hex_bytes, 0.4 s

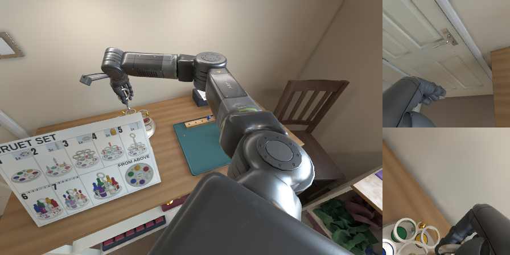R -296 412 541, 10 99 -1, -61 7 79, 0, tips 16 37 124, 21 48 125, 4 55 126, -13 47 122, -27 50 110. L -578 146 78, 0 100 0, 81 0 -59, 96, tips 15 12 123, 21 -106 124, 4 -106 125, -13 -107 122, -28 -104 102. Base. Head -54 46. Camera 604, 2 73 68, 100 -2 0

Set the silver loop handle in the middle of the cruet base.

80B7FC8258237DC800FFF7F28007F58008008007FC7F57F3800800800800800800800800800800800800000800800800800800800800800800800800800800800800800800800800800
